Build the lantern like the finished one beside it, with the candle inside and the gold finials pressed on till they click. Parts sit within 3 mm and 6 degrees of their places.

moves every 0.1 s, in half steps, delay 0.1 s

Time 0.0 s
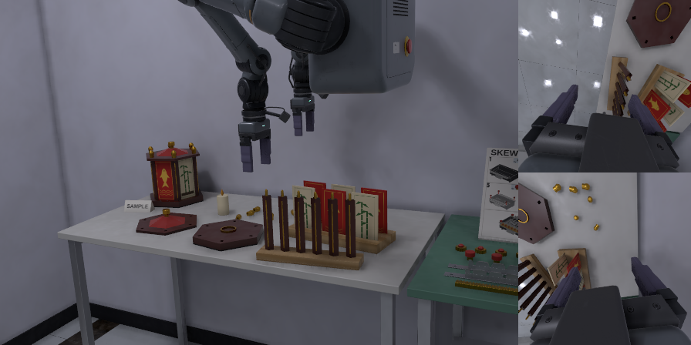C513 R536577745500600500547500588094e595468724 L493580628500600500547500588094e461457586

hold
L493498493500496500500
L479496481500490500500
L461492464500482500500
L445490449500472500500
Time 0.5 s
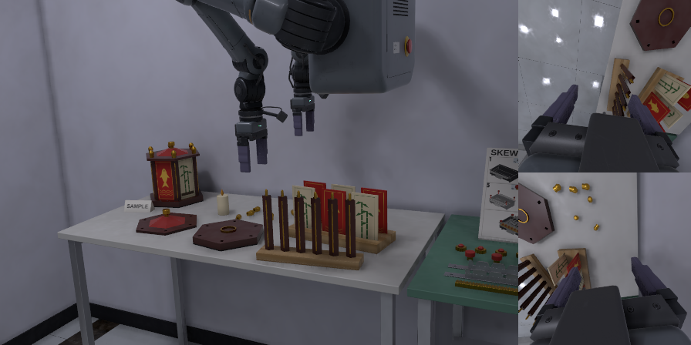C513 R536577745500600500547500588094e595468724 L488579623500600500540500591094e457456581

L434488440500466500500
L427486432500464500500
L426484430500462500500
L426486430500462500500e463498399
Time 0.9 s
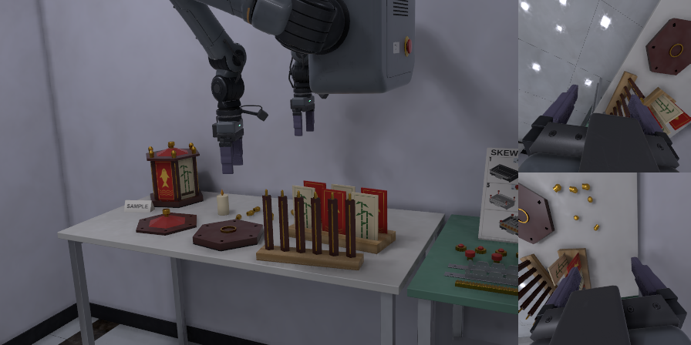C513 R536577745500600500547500588094e595468724 L473576609500600500514500599094e448453562

L424486430500462500500e459522385
L424486430498462500500e464534379
L424486430498462500500e475536381
L426486430500462500500e487536383
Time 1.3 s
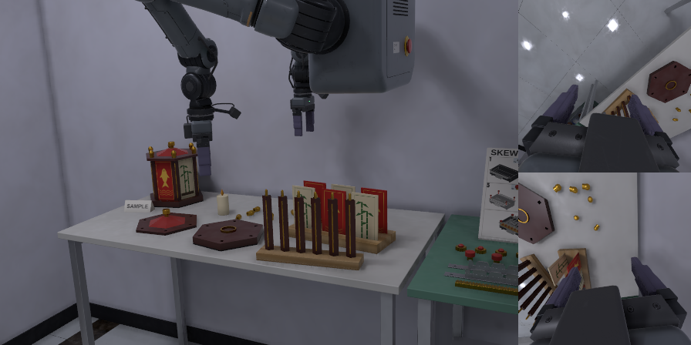C513 R536577745500600500547500588094e595468724 L456573593501600500484500599094e441459535

L426486430500462502500e498530393
L426486428498462502500e505530402
L424484430500462500500e512528409
L424486430500462500500
